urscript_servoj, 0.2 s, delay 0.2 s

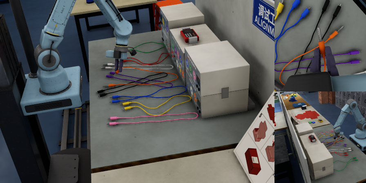R joints -14 27 -15 129 -30 48 128, 399 -53 91, -25 -32 -92, -81 59 1, 11. Torso joints 486. Base. Camera 380 -1637 889, 5 86 -51, 99 -13 -11
servoj([-0.2400, 0.4717, -0.2701, 2.2455, -0.5305, 0.8333, 2.2333])
rq_move(215)
set_torso([0.486])
set_base([0.000, 0.000, 0.0000])

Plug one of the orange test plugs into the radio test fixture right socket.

servoj([-0.1708, 0.4458, -0.2312, 2.2638, -0.8237, 0.5773, 1.9336])
rq_move(254)
